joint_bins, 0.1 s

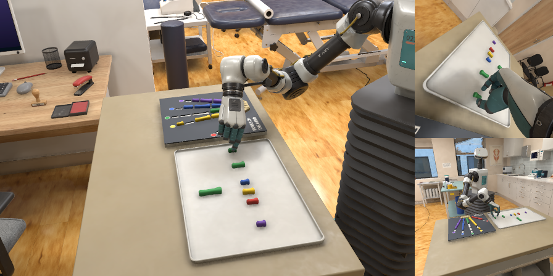R joints 21 38 117 60 -88 -35, 492 -302 835, 14 -11 -98, 58 82 0, 11, tips 15 28 125, 15 66 125, 6 43 74, -10 40 66, -21 39 59. Torso joints 251. Base. Camera 1148 429 1458, -52 -68 -52, -77 63 -6

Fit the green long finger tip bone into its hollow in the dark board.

127 127 127 127 129 127 29 128 128 128 128 128 128 128 128 128 128 128 128 128 128 128 128 128 128 128
